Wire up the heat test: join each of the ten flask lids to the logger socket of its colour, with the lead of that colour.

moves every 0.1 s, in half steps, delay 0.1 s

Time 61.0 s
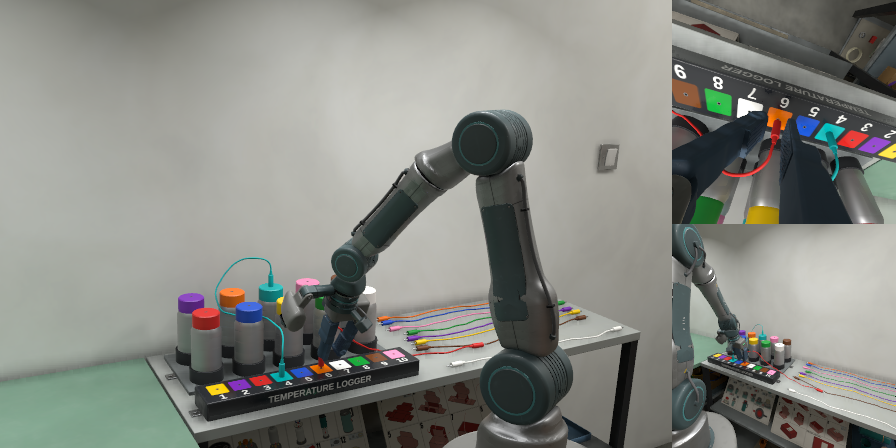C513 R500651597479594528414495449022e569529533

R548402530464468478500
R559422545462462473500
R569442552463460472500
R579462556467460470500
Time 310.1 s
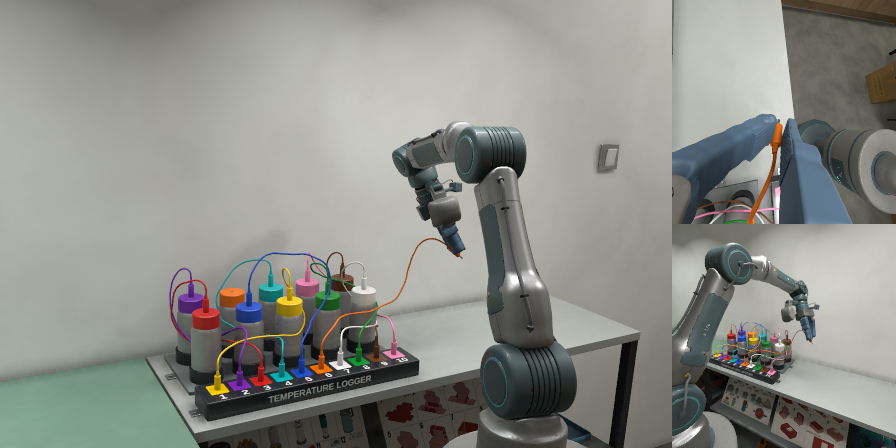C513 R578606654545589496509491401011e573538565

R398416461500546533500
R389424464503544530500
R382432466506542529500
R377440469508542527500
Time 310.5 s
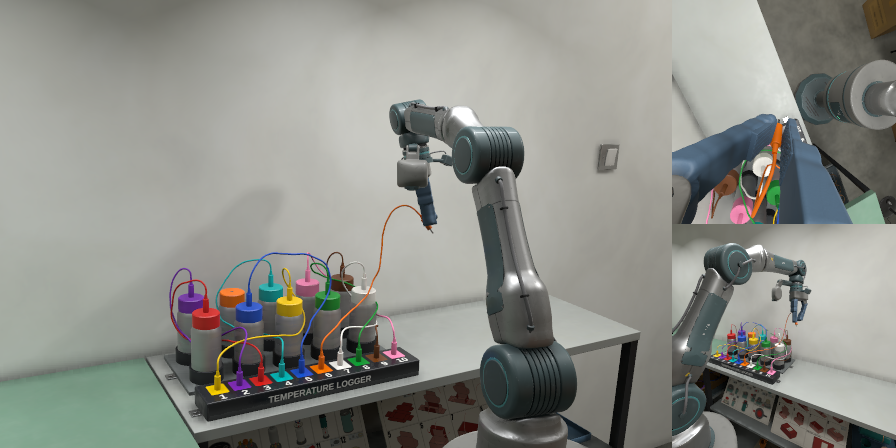C513 R557589646520597486479491403011e572538565

R373446470510542525500
R369456475511542524500
R364464476512540522500
R362476479514540521500
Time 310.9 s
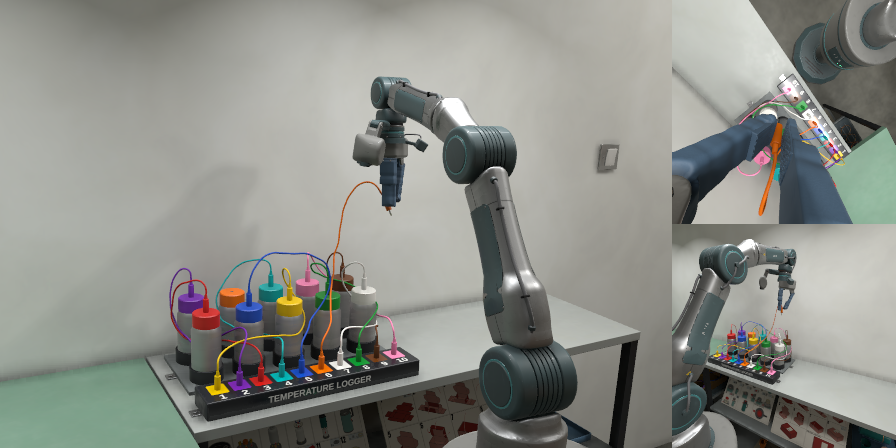C513 R531578641500600490453491412011e567538563

R360486481515540519500
R359498485515540519500
R359508488516540518500
R361524492516538515500
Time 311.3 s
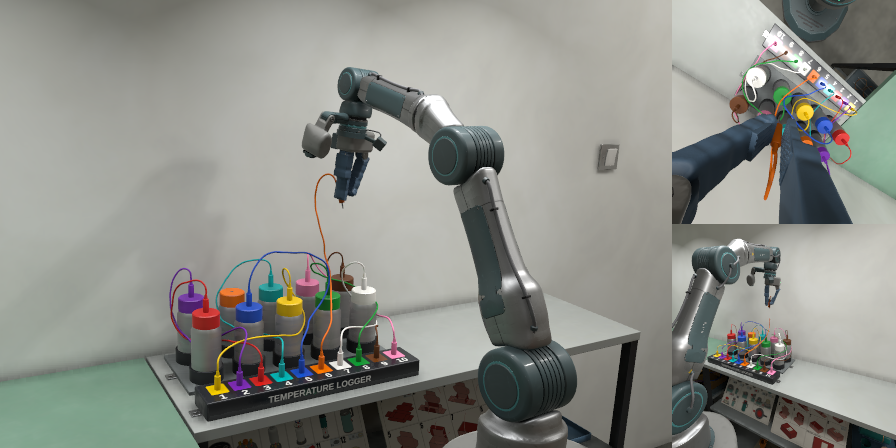C513 R503575637486599502431492428011e560538559

R364536492516536512500
R368550496516536509500
R372560497516536509500
R381574500516532506500
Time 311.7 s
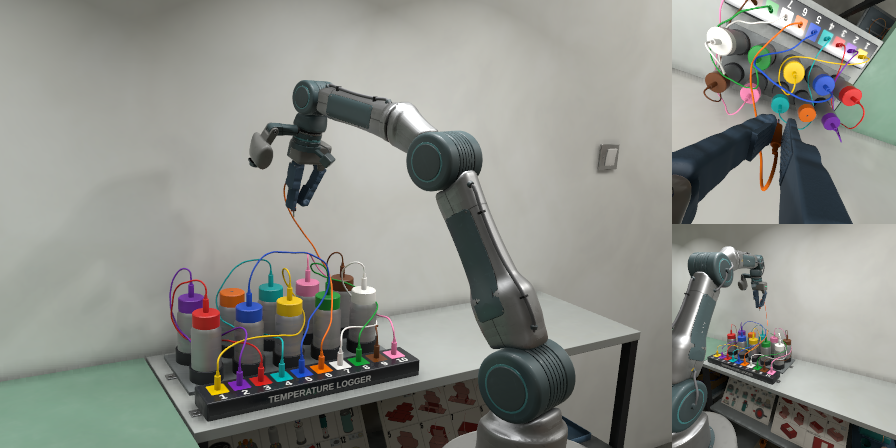C513 R475582636481597517415493447011e550541558

R391584501516530506500
R404596502514526505500
R418604501510522504500
R439604501509516502500
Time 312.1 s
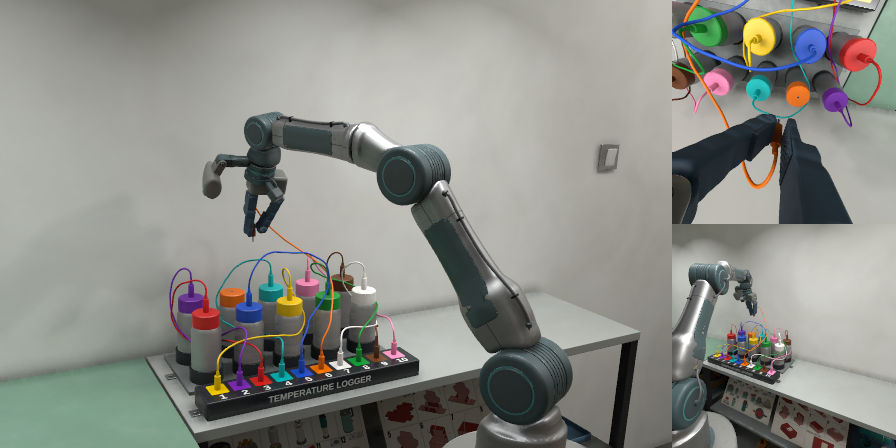C513 R452599637483594530406494466011e537548558

R460596502506512503500
R480576501
R493554499501504501500
R500528500
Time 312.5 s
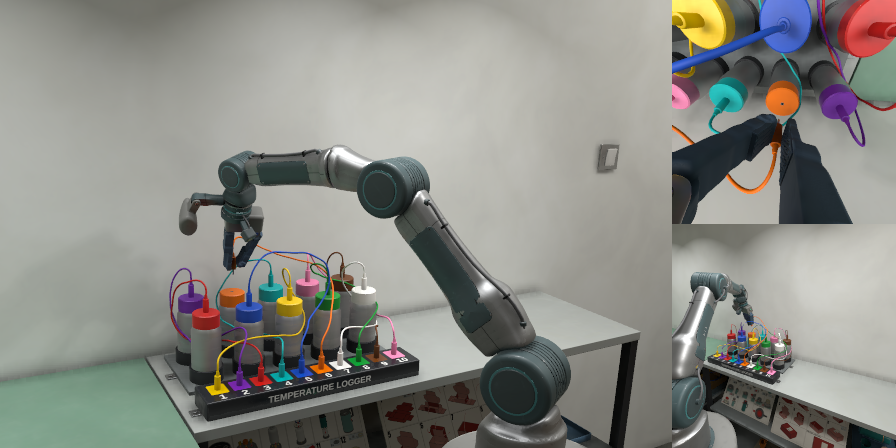C513 R442618637485592535403494474011e529554559

hold
hold
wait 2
R503498500
R504498501
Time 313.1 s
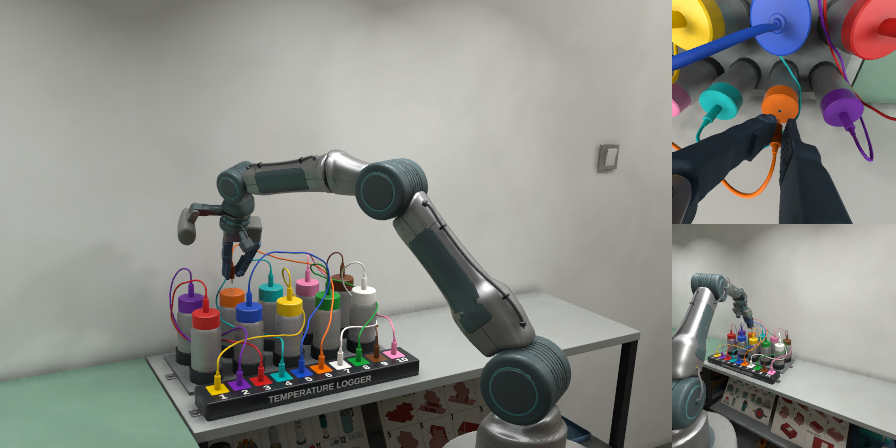C513 R442622637485592536403494475011e529554559

hold
hold
hold
R503508500
R501518499
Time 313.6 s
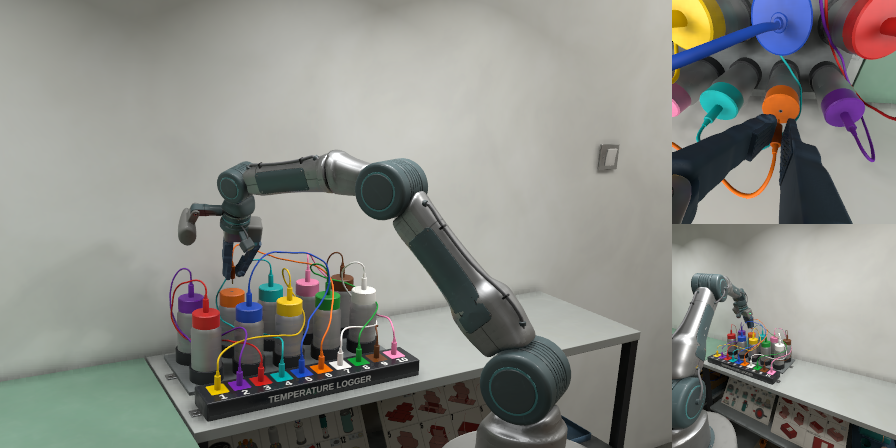C513 R442622637485592536403494475011e529554559

R501520499
R501514499
R504510498
R504510498
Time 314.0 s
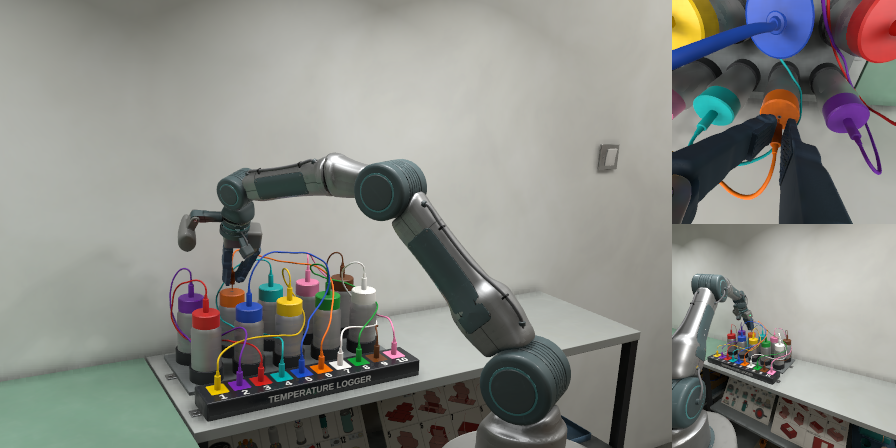C513 R442626637485592536403494475011e528555559

R503510500
R501508499
R501506499
hold
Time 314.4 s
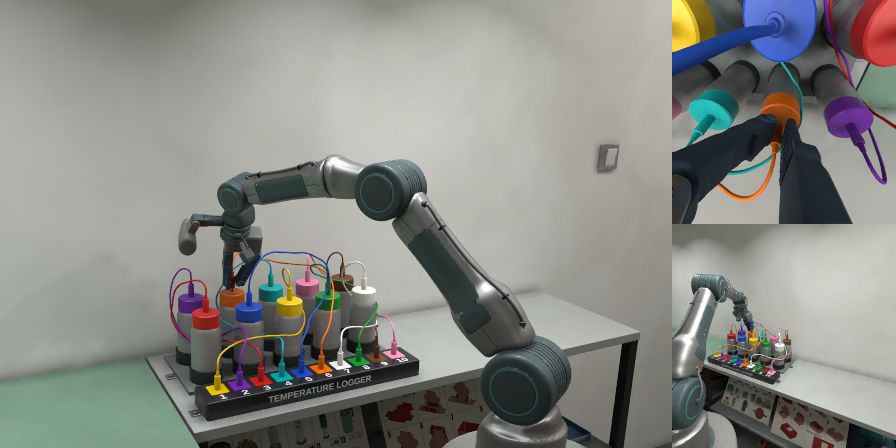C513 R442628637485592536403494475011e528555560

hold
hold
R504510498497498500500
R504518498
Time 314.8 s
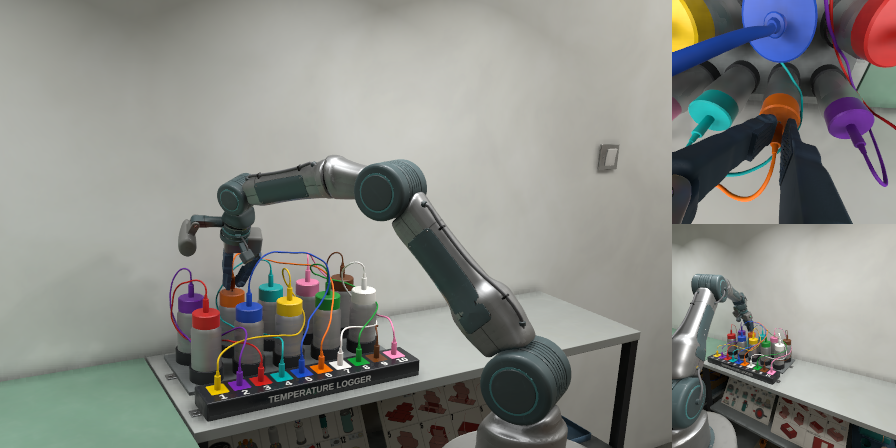C513 R442629637485592536403494475011e528555560

R504522498496500499500
R506526497
R504526498
hold
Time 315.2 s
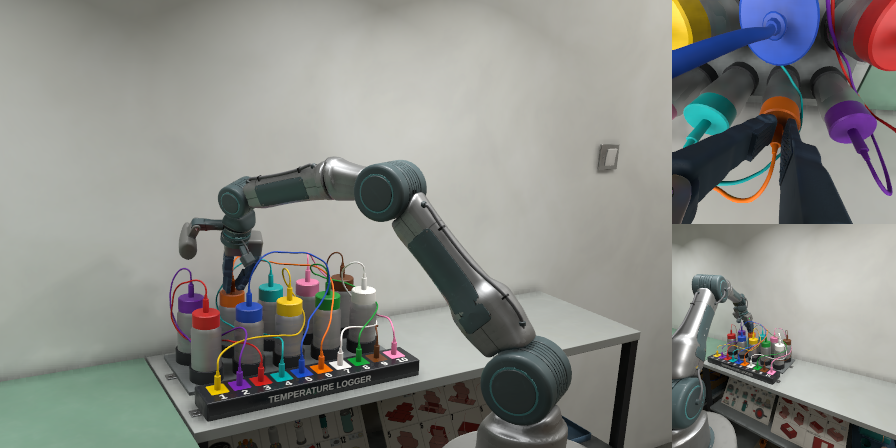C513 R442631637485592536403494475011e528555560

hold
R504510498
R504502498
R504496498
R504492498
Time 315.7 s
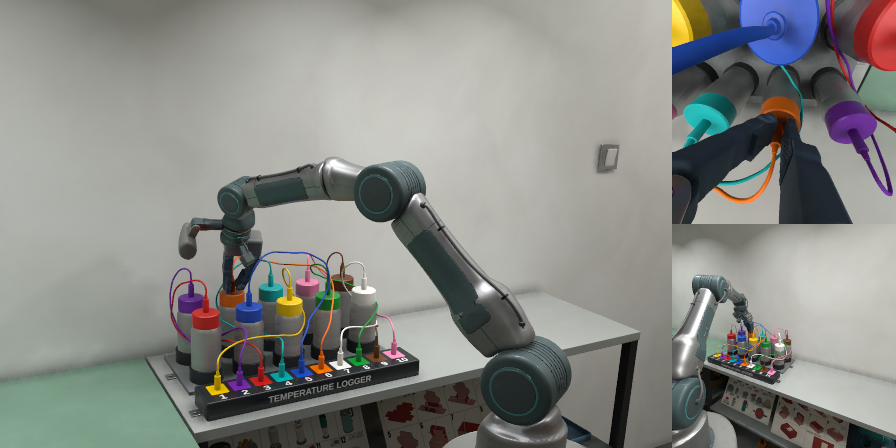C513 R442631637486593535403494475011e528555560

hold
hold
R504492498501500501511
hold
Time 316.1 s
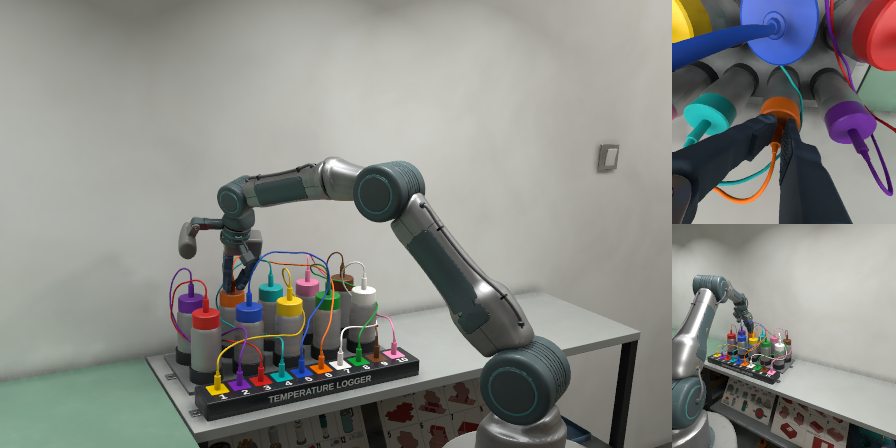C513 R442631637486593534403494475011e528555560

hold
hold
hold
R501498499
R504486490
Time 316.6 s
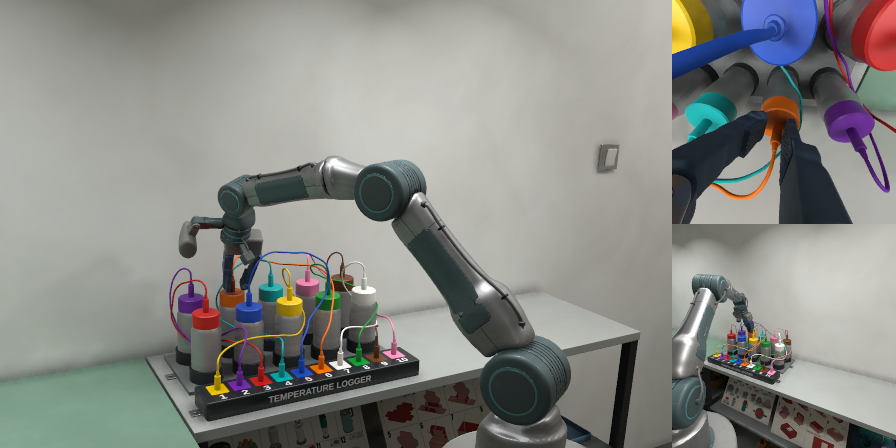C513 R442630637485593534403494475022e528555560

R507466474
R511434464
R514406464497502500500
R522398458
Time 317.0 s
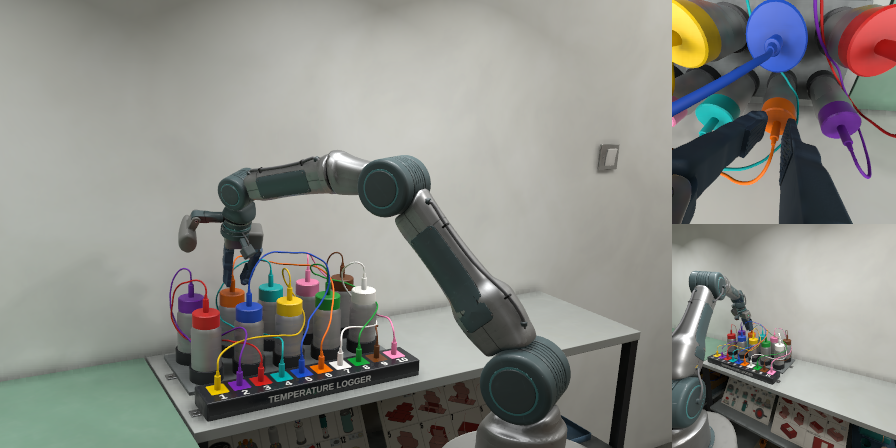C513 R443623633485593535403494475022e530552557

R536408443
R548418430
R554422422
R549432431500498500500
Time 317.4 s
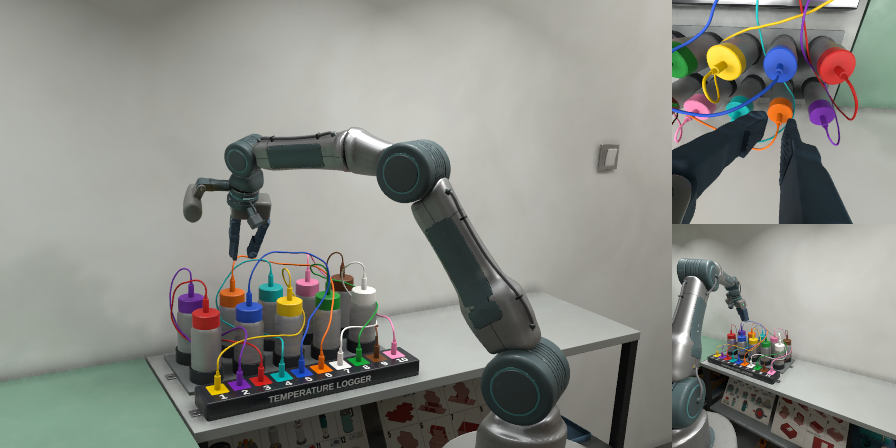C513 R449604622485593534403494476022e539543549

R533442452
R517460475
hold
hold
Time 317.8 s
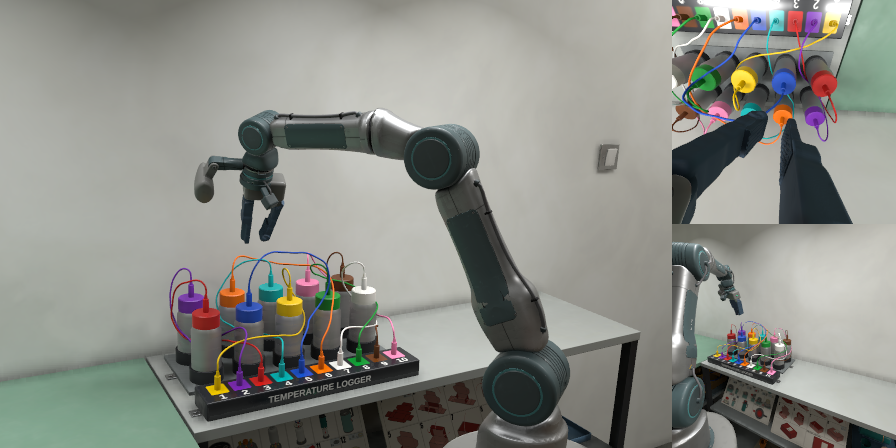C513 R456593611485593534403493475022e548536541

hold
hold
hold
hold
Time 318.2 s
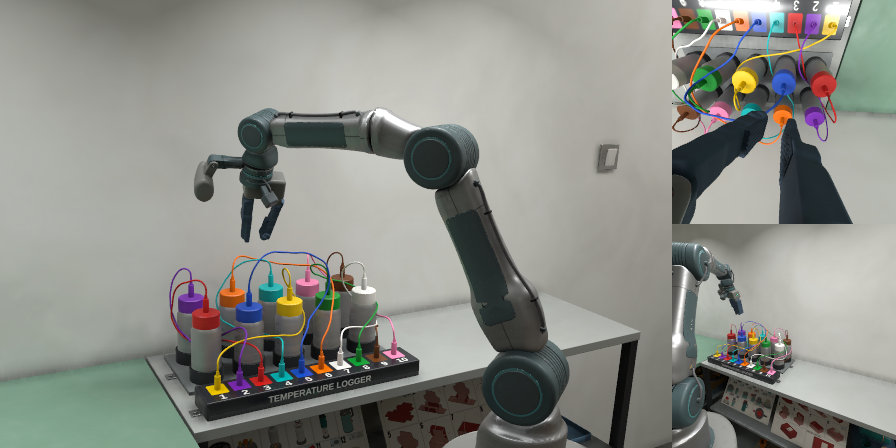C513 R456593611485593534403494475022e548536541

R503496500
hold
hold
hold
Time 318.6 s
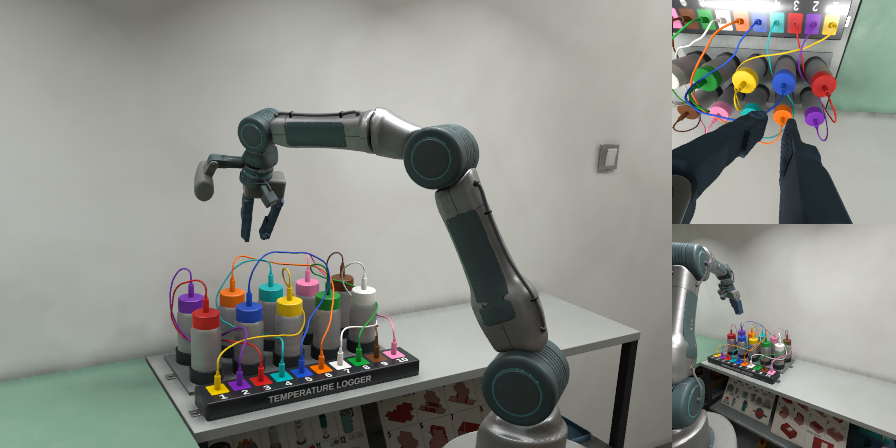C513 R456592611485593534403494475022e548536541

hold
hold
hold
hold
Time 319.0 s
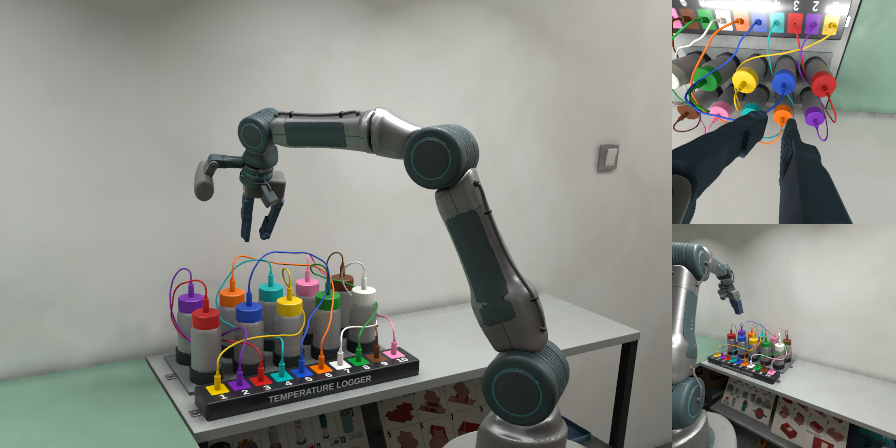C513 R456592611485593534403494475022e548536541

done
